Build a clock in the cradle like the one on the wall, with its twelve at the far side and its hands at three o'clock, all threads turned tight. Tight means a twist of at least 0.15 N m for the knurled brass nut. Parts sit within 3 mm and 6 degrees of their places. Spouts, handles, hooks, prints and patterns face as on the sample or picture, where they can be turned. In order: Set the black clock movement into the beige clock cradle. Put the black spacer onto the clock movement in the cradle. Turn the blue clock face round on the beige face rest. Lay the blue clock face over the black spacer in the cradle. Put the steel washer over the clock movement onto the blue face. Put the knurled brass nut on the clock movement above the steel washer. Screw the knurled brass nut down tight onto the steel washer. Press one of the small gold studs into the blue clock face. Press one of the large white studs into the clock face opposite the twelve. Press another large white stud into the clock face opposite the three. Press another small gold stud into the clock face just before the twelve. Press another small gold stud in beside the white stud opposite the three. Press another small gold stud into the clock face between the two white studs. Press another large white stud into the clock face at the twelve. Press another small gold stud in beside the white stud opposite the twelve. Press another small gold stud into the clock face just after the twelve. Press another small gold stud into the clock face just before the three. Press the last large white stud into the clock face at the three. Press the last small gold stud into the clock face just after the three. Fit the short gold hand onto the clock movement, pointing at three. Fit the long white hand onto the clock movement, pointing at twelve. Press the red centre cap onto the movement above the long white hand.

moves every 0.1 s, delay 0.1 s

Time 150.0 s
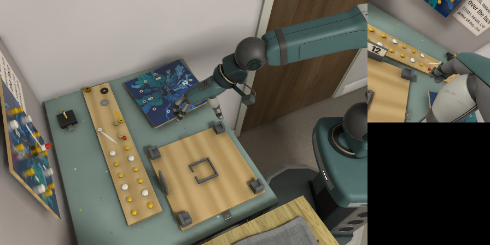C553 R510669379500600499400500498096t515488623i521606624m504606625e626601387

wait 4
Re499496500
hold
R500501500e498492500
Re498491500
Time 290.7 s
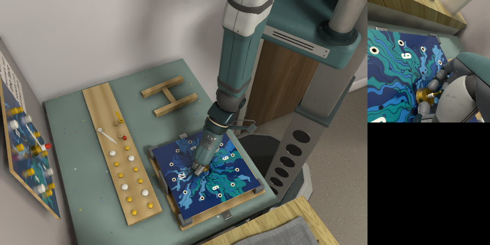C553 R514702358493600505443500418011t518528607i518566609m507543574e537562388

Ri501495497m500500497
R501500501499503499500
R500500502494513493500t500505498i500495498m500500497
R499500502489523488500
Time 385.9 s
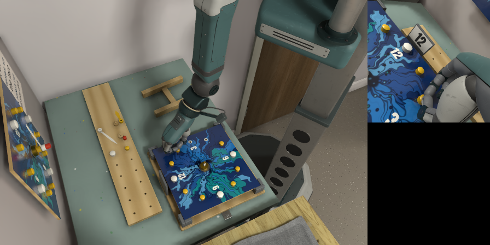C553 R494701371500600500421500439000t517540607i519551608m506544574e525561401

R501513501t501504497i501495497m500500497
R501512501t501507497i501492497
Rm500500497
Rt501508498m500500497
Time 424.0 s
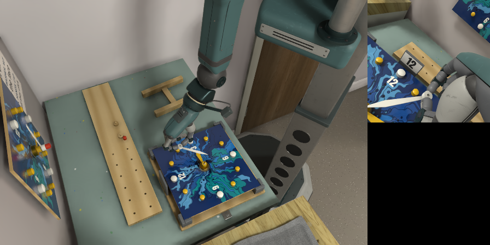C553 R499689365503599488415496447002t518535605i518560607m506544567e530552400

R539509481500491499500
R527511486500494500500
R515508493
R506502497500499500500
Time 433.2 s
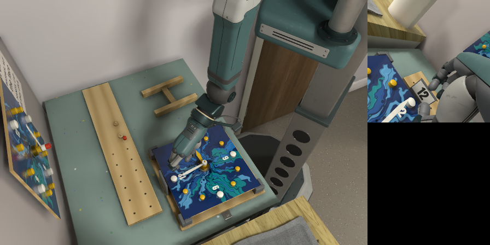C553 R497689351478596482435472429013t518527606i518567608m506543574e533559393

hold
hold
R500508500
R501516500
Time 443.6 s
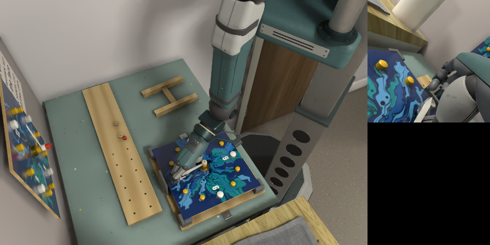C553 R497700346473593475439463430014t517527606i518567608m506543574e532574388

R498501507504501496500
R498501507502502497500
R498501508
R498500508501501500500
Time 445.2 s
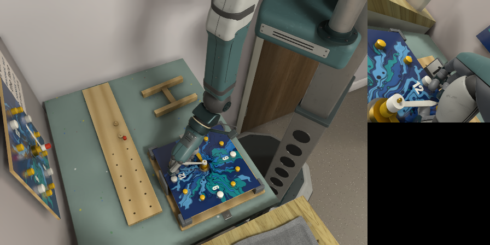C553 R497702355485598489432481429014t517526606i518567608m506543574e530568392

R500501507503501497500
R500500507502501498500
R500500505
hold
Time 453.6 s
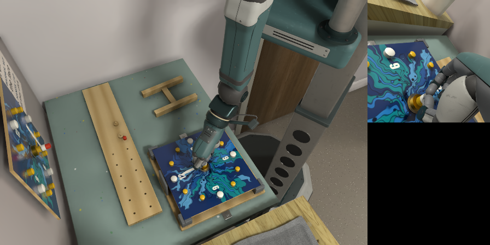C553 R514697357497600497435496424000t518539604i519554606m507544568e537558390

R500490500t500492503i499509502m500501504
R500488500t500492502
R500493501t500496501m500500502
R500497500m500499503
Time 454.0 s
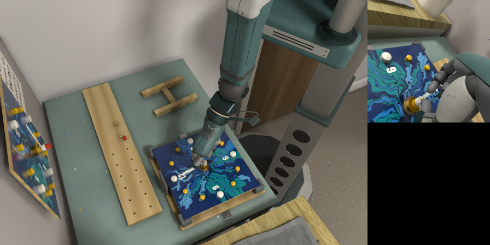C553 R514693357498600497434496425007t517531607i518563608m507544572e538554391

hold
hold
hold
R491496505501501501500t500499500i499501500
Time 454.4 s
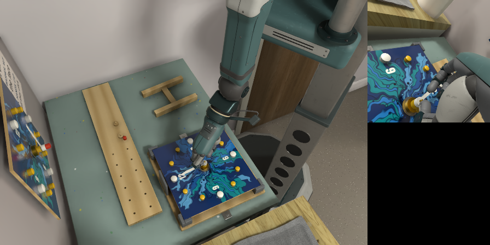C553 R514692357498600497434496425008t517531607i518563608m506543574e538553391

R480492510501502502500
R469493515502503503500i500501500
R461496519503503504500
R456499522503503504500
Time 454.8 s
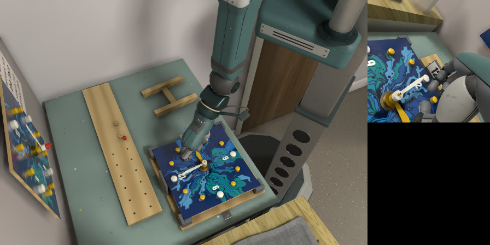C553 R504690362494600500432496427009t517530607i518564608m506543574e535552395

R455502523503504504500
R455505523504504504500
R456507523504503504500
R456509523504503504500
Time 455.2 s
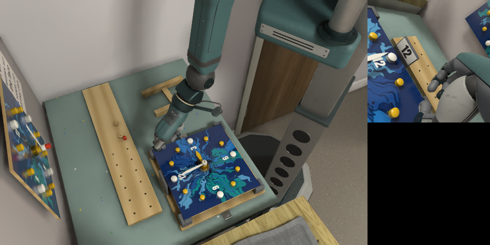C553 R485691371489599505429496430009t517530607i518565608m506543574e527554403

R456511522504503504500
R457513522504502503500
R458515522504502503500
R460518521504501503500
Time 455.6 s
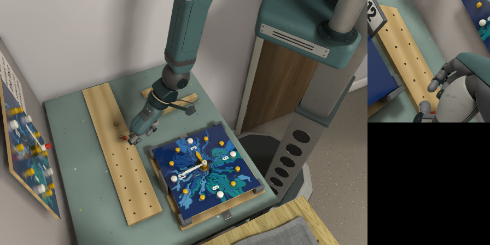C553 R466697380485598511426496432009t517530607i518565608m506543574e519561409

R463520519504500503500
R472519515503500503500
R482515510502500502500
R492508505
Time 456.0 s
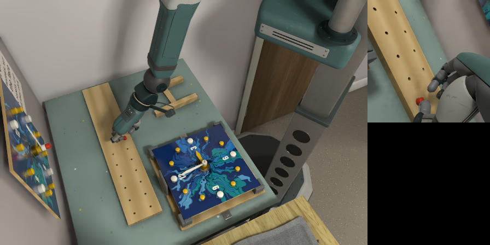C553 R452705387481597516426497433009t517530607i518565608m506543574e514572415

hold
R500500501
hold
hold
R500504500
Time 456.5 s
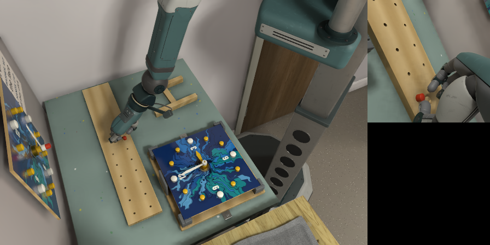C553 R450706387481597517426497433009t517530607i518565608m506543574e513575415

R500507500t500501499i500499499
R500508500t500503499i500497499m500500499
R500508500t500501500i500499500m499500500
Rt500502499i500498499m500500499
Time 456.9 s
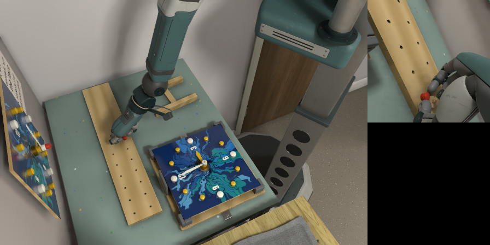C553 R450709387481597517426497433007t517532606i518563607m506543574e512577415

Rt501504499i501497499m500500497
hold
Ri500497499m500500497
R500501500t500501501i500497501m500500503
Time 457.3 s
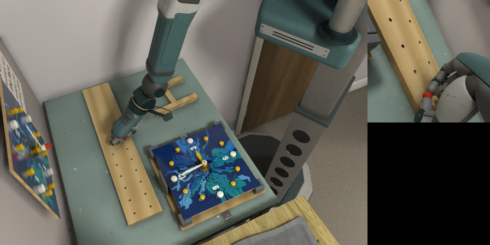C553 R450710387480597517426497433002t518535605i519560607m506543571e512578415

Rt499497501i499501501
Rt500500499i500499500m500500501
Rt500502499i500498499m500500497
Rt500503499i500496499
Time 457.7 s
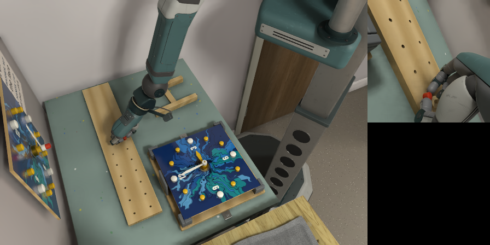C553 R450710387480597517426497433002t518534605i518560607m506543573e512579415

Rt500503499m500500497
Ri500497499m500500497
Rt500503499m500500497
Rt500502500i500498500m500500497
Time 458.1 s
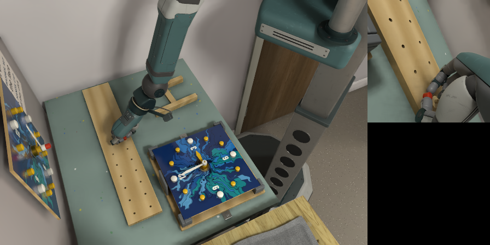C553 R450710387480597517426497433000t518535605i518558607m506543569e512579415

Rt500501500i500499500m500501498
hold
Rm500501500
R500500500t500502499
Ri500498499
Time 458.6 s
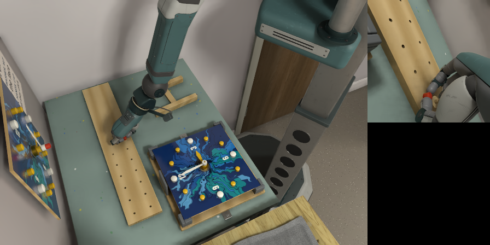C553 R450710387481597517426497433001t518535606i518559607m506544566e512579415

Rm500500499
Rt500501500i500499500m500499500
R502499500m500500501
R509494497500499500500
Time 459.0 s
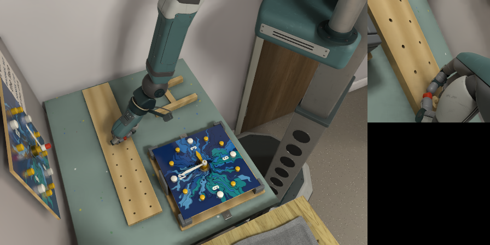C553 R450710387481597517426497433001t518535606i518559607m507544566e512579415

R517487492500497500500m500500502
R527481486500495500500
R536479482500494500500
R540479481500493500500
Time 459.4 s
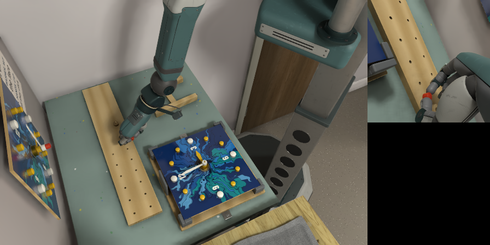C553 R459704383479597516430497429001t518535606i518559608m507544568e515572413

R542480480500492500500
R542482479500492500500
R543483478500492499500
R543485478500491499500
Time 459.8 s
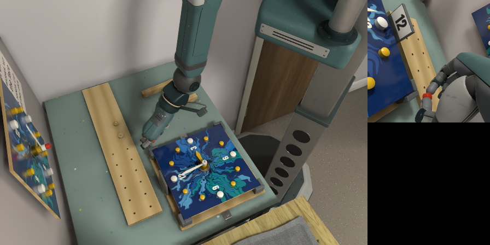C553 R477695375477596513439496421001t518535606i518559608m507544568e522561406

R544486478500491500500
R545488478500490500500
R545491477500490499500
R544497477500490499500
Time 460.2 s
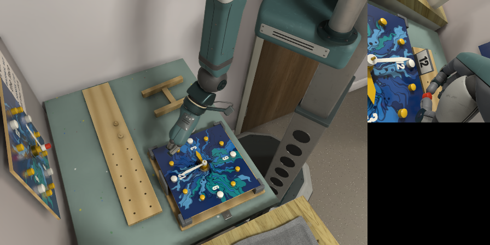C553 R496690366476596510451496413001t518535606i518559608m507544568e531553399

R542502479500490500500
R533508484500492500500
R522510489500495499500
R512507494
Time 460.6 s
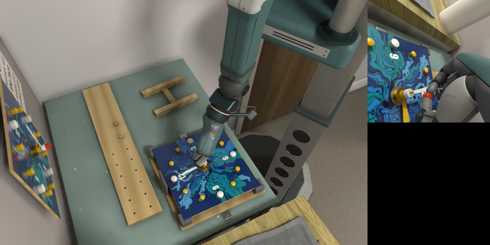C553 R512691359475596507462497408001t518535606i518559608m507544568e538552391

R505503498500499500500
hold
hold
R500502499
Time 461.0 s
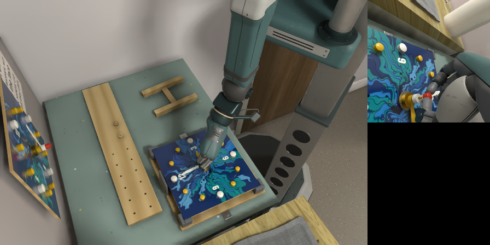C553 R514692358475597507464497407001t518535606i518559608m507544568e540554389

R500505499
R500506500
R500505500m500500501
R500503500t500501500i500499500m500500501
